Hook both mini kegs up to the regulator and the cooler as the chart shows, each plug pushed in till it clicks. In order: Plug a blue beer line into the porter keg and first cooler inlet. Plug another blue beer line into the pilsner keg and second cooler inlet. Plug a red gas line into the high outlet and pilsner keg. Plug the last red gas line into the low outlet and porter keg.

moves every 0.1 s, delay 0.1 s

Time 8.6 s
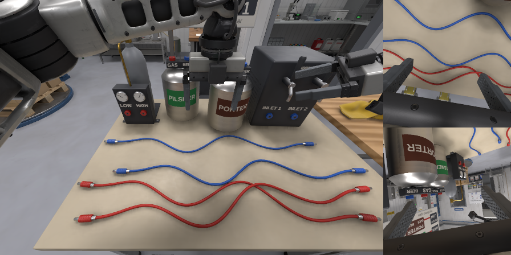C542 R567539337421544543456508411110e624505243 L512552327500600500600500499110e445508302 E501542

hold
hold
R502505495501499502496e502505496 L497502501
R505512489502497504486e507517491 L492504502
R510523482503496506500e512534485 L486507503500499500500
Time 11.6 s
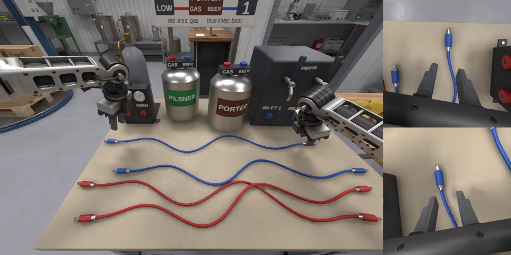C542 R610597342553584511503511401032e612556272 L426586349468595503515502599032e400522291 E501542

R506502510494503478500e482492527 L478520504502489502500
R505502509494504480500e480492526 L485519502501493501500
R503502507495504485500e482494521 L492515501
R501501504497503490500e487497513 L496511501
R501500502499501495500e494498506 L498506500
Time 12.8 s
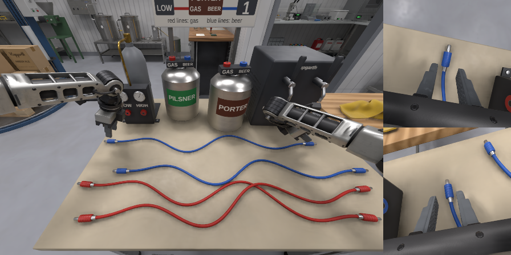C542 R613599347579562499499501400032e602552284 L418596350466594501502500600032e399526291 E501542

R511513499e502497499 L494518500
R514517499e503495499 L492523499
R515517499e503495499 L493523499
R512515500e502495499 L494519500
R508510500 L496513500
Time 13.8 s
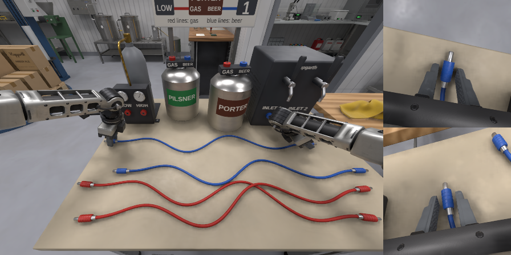C542 R621608347579561499498500400029e603551284 L414610350466594500502500600029e399532291 E501542

hold
R500500500 L499500500500500500500
hold
hold
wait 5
R500493496 L503492500
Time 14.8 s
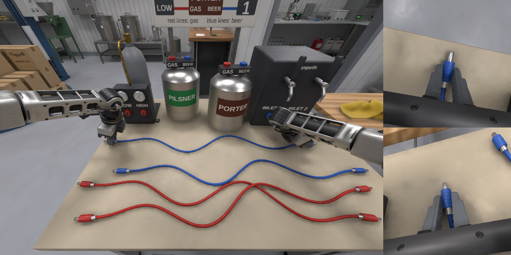C542 R621608347579561499498500400016e603551284 L414610350466594501502500600017e399532291 E501542

R500485493500499500500e511486494 L507482501
R498478491500496501500e515481492 L517471502501499497500
R496476492500493501500 L528464505502497493500
R493482497499489501500 L538462508504495489500
R491490502499485501500 L546464511505494485500
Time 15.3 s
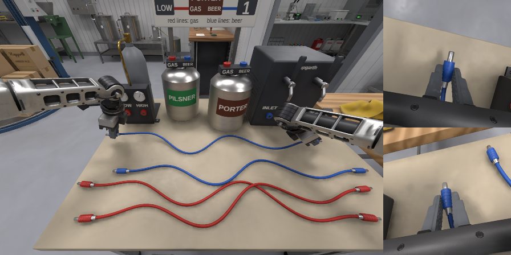C542 R620600343578562504505500400016e609544280 L421598351471596502500498600017e399527291 E501542

R489494505499483502500 L550467513506494483500
R488496507499482503500 L551468513506494483500
R488497508499481503500 L551468513506493483500
R488497507499482503500 L552468513506493483500
R487497506499482503500 L552468513507493483500
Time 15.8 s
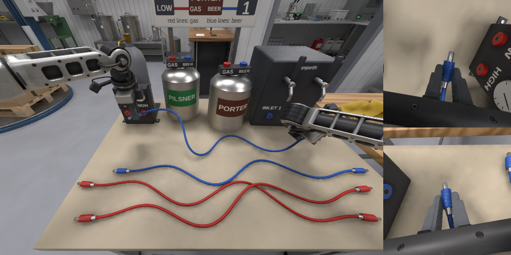C542 R614596346571565527537499407016e615541274 L448579357500599511486489598017e405523294 E501542

R487497506500482503500 L551467513507493482500
R487497506500482503500 L551467514507494482500
R486497506500482503500 L551467514506494483500e517493507
R486498507500481504500 L551467514506493483500e518493507
R486498506500481504500 L551466514507493482500e518495507
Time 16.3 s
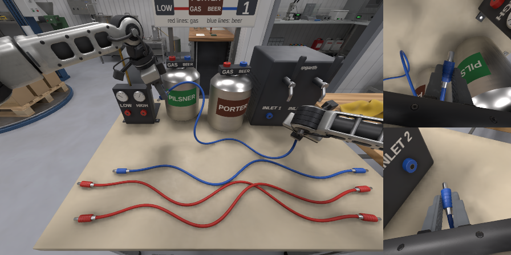C542 R606594350551569551569501428016e620538265 L480559366532591526467485593017e415519299 E501542

R486497506499482504500 L550467514507493482500e518496506
R486497506499482504500 L550467514506493482500
R485498506500482504500 L551467515507493482500
R485499505501482504500 L551467516507493482500
R484500503503482503500 L551468516507493482500
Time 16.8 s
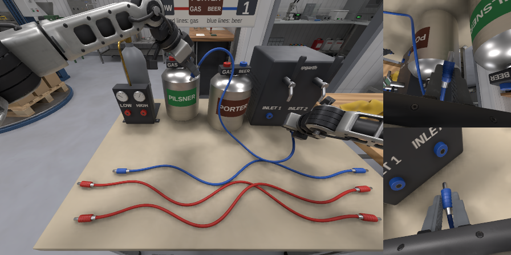C542 R598593353526572564590507456016e623536259 L508541374555572542450488586017e428517303 E501542

R482502502505483502500 L551470517507493482500
R480504502506484501500 L552473519508492481500
R478506503508484501500 L552478521508492481500
R481507507508486500500 L549487523507493484500
R485506512506489500500 L543496524506495488500
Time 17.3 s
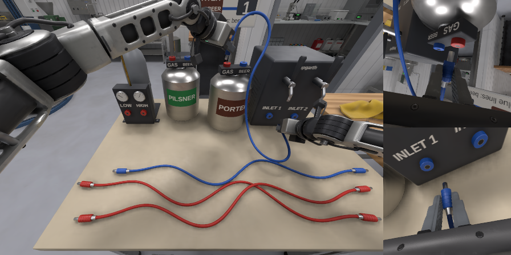C542 R587595355502564576598512488016e624538256 L537526384569544558436497577017e450518304 E501542

R491505514503494500500 L530504520504497492500
R495503512501498500500 L517508514
R498500507 L507507508
hold
L499501500500499500500
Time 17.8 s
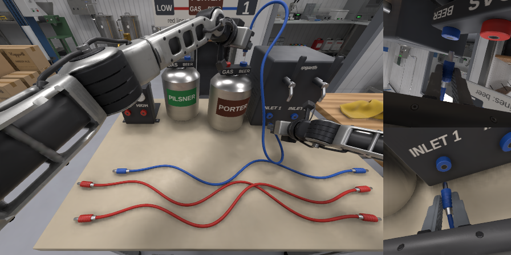C542 R583597360495561579599513496016e623540259 L549528392570534563433500575017e466522302 E501542

hold
hold
hold
hold
hold
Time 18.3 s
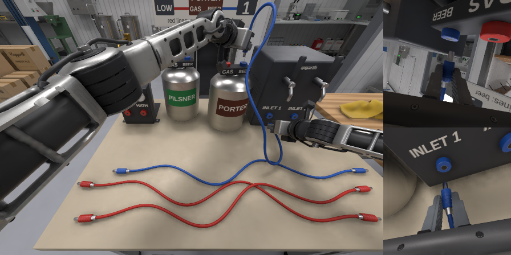C542 R583597360495561579599513496016e623540259 L549528392570534563433500574017e466522302 E501542

hold
hold
R501498502500499499500 L501501498
R503495505 L501504496
R504492508 L501508495
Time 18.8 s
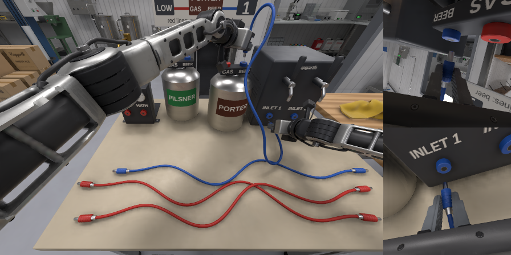C542 R584596361495561579599512497016e623539260 L549529391569534563433500574017e464522302 E501542

R505491510500500501500 L501510495500500500500
R503494510 L500509497
R501498509 L500508498
R500499509 L500508500
R501499508 L500509501
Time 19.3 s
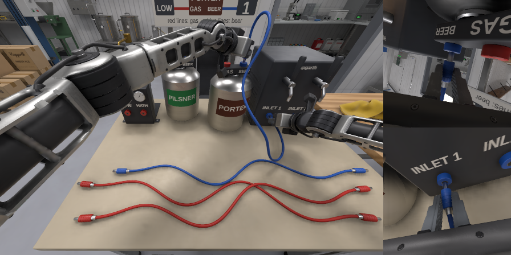C542 R585593367495561579599513497016e622538263 L549533390570533563433500574017e461524304 E501542

R501500506 L501510502499500501500
R501500505
L501507502
hold
L501507502
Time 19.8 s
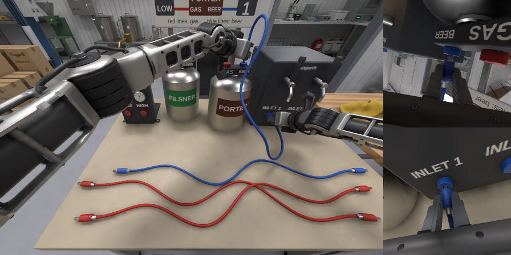C542 R586593368495561579599513497016e621538264 L549534390570533563433500574017e461525304 E501542

hold
R501500503 L501508502
R501500506 L501511502
R501500509501500499500 L501516503498500502500
R501500511 L501518504498500503500
R501500515502500500500 L501524505497499503500
R501500516 L501526505496499503500
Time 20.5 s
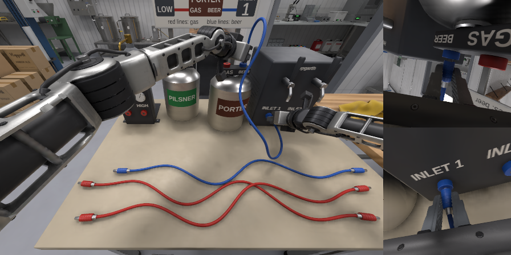C541 R586593371495561579599512497016e620539267 L550536390569534563433499574017e462526304 E501542

R501500514 L501525505496500503500
hold
R502500513 L502523505
R501500508 L501516503497500503500
R501500503501500500500 L501507502499500501500
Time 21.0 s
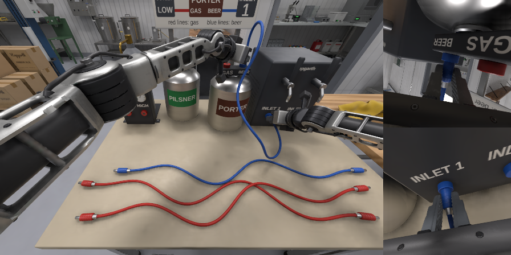C541 R586593371495561579599512497016e620539267 L550536390570533563433499574017e462526304 E501542

R500500500 L501502501
R500500499500500500500 L501499501500499500500
R500500498 L501498501
hold
hold
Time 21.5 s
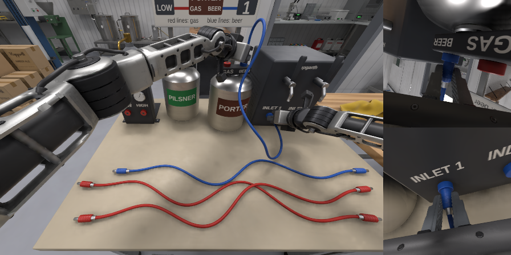C542 R586593370495561579599512497016e620539265 L549536389569534563433500574017e460525304 E501542

R500500500 L500500500500500500500
hold
hold
hold
R500500499500500500516 L501500499500500500516
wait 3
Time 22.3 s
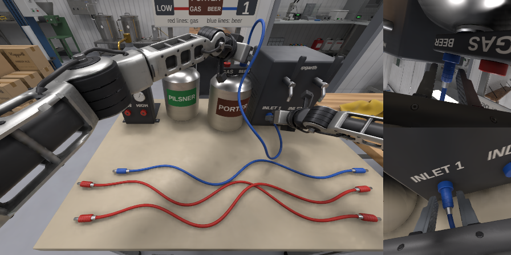C542 R585593370495561579599512497032e620539265 L550536389569534563433499574033e460525304 E501542

R501499497 L497498499
R501494490 L493495494
R503486483500501500500 L484493487500501501500
R509479478500504500500 L473492477498502505500
R516475479499508500500 L464494472495503510500
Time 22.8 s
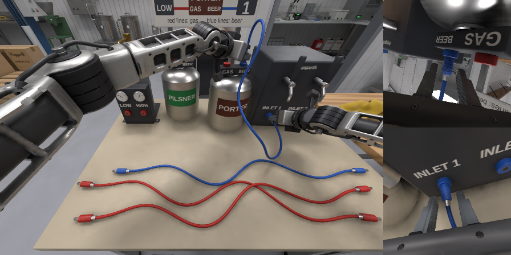C542 R588587363497561579599512494032e624536258 L543533383569537562434498575033e448521305 E501542

R523476485499512501500 L459500470492505516500
R528481491498516501500 L458506470489507520500
R529485493498518500500 L458511470489508521500
R527490491497519500500 L458516470489508522500
R525496486497520501500 L456522469490509521500
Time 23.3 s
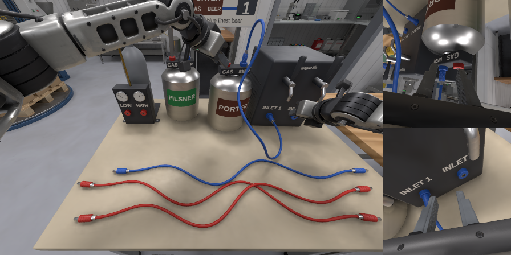C542 R602577356520564574593512465032e626534253 L519537367556569546445490583033e430513302 E501542

R522502480497520501500 L456528468491509520500
R520506476496520500500 L456531468492508519500
R518507476496520500500 L456531467492508518500
R518507476496520500500 L456531468492509518500
R518507476496520500500 L456531468492509519500
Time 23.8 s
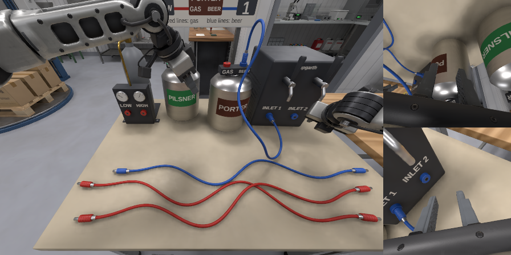C542 R613580344545569557572510431032e626534251 L495553349534590527462487592033e415513298 E501542

R518508476497520499500 L456531468492509519500e482498491
R518508476497520499500 L455531469492508519500
R517509476497520499500 L455531469492508519500
R517509475497520499500 L456531469493508519500
R517509474498519499500 L456530470493508518500
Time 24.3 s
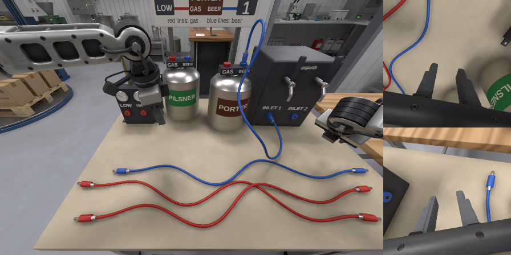C542 R623584330563571532541504409032e626535252 L470570332502599511481489598033e405514293 E501542

R516510474498519498500 L456529470493508518500
R516511474498520498500 L456529470493507518500
R517512476498519499500 L458531472493507517500e489504493
R519516480498516499500e500500500 L463532477494506515500e493507496
R518518485499512499500 L471530484496504512500
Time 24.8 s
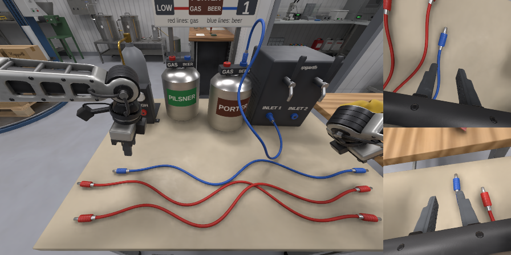C542 R633591317572570505507500400032e626536252 L447587317472596501497498600033e398517289 E501542

R514517493499507500500 L483525492498502507500
R510513497 L492517497499501502500
R504506500500500500500
R501501500
hold
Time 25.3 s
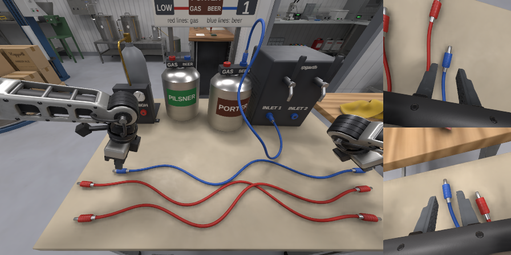C542 R637597315572569500501500400032e626536252 L442595314466594500499500600033e397521289 E501542

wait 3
R499500502
hold
L500501500
hold
hold
